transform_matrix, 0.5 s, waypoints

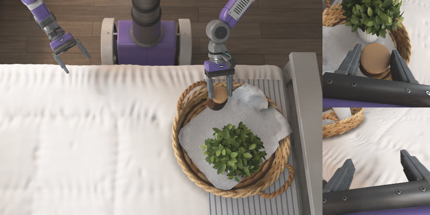R 432 -278 103, 77 58 -26, 60 -80 0, 94. L 622 274 255, 76 11 -65, 15 -99 0, 58. Camera 1059 25 1399, -32 3 -95, 1 100 3
right matrix: 0.205 0.605 0.770 0.432 0.157 -0.797 0.584 -0.278 0.966 0.002 -0.258 0.103; gripper: 0.094
left matrix: 0.637 0.153 0.755 0.622 0.102 -0.988 0.115 0.274 0.764 0.004 -0.645 0.255; gripper: 0.058

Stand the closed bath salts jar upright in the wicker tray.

right matrix: 0.205 0.604 0.770 0.432 0.157 -0.797 0.584 -0.278 0.966 0.002 -0.258 0.103
left matrix: 0.620 0.280 0.733 0.641 0.179 -0.960 0.215 0.343 0.764 -0.002 -0.645 0.178; gripper: 0.044
